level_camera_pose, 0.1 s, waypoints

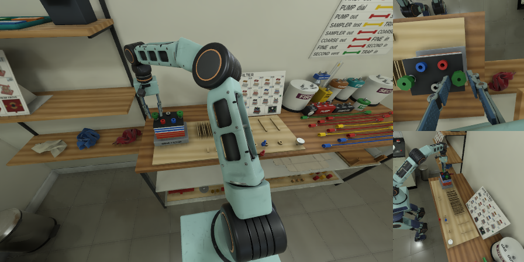R -219 435 541, 0 100 0, -95 0 -30, 44. Base. Camera 638, 0 73 69, 100 0 0
R445609385500600500405500470044 B500500500

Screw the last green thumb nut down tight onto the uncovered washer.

R445609385500600500404500470004
